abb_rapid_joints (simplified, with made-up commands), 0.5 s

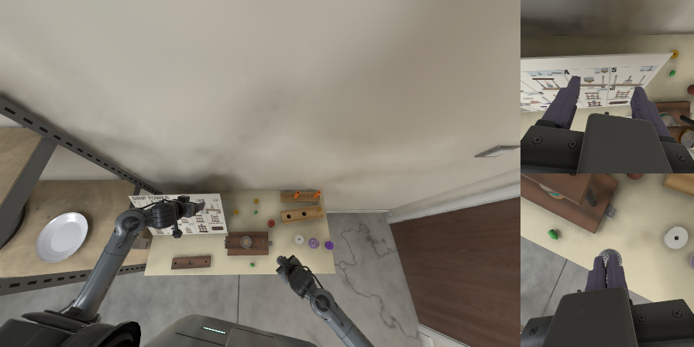R joints -22 33 -45 112 -5 -53 11, 198 -93 156, 22 25 -94, 75 -66 0, 7. L joints -26 31 10 124 -59 -58 73, 348 331 294, 42 0 -91, 0 -100 0, 69. Torso joints 688. Base. Head 11 66. Camera 218 11 1038, 40 8 -91, 19 -98 0
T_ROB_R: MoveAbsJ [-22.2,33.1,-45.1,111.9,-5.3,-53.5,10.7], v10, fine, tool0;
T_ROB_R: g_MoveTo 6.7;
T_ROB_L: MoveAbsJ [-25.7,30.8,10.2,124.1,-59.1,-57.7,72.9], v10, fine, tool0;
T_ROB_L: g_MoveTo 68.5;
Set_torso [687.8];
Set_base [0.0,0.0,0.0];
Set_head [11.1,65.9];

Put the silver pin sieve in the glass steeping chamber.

T_ROB_R: MoveAbsJ [-9.9,25.8,-65.2,118.7,19.6,-71.9,1.7], v300, fine, tool0;
T_ROB_R: g_MoveTo 0.0;
T_ROB_L: MoveAbsJ [-25.6,30.8,10.2,124.1,-59.1,-57.7,72.9], v10, fine, tool0;
Set_base [0.0,-0.2,0.0];
Set_head [11.0,65.9];
